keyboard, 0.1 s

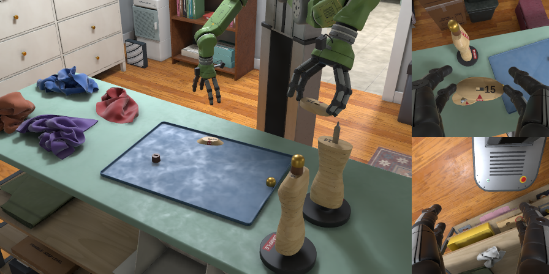R -7 916 1847, 0 100 0, 51 0 -86, 126, tips 18 -74 147, 18 74 147, -18 74 147, -18 -74 147. L 248 508 985, -37 87 -33, -68 -1 74, 95, tips 18 55 147, 18 -55 147, -18 -51 148, -18 50 147. Base. Camera 1627, -1 52 85, 100 1 0

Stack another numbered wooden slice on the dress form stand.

L> d15 f5 s2 q3
